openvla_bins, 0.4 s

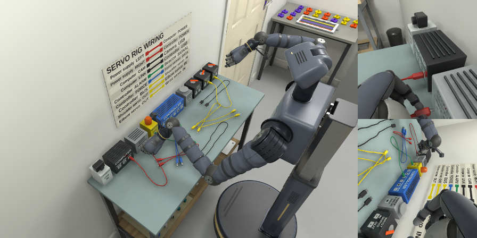R 285 -317 1533, -53 22 82, -59 60 -54, 9, tips 15 30 124, 15 64 126, 6 43 74, -10 40 66, -21 38 59. L -179 158 1397, -41 38 83, 54 -62 56, 1, tips 15 -34 124, 16 -56 125, 6 -45 62, -10 -43 56, -22 -42 51. Base. Camera 1172, 0 -68 -73

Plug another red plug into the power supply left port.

128 128 128 128 128 128 25 128 128 128 128 128 128 128 128 128 128 128 128 128 128 128 123 125 131 127 121 120 0 128 128 128 128 128 128 128 128 128 128 128 128 128 128 128 128 128 128
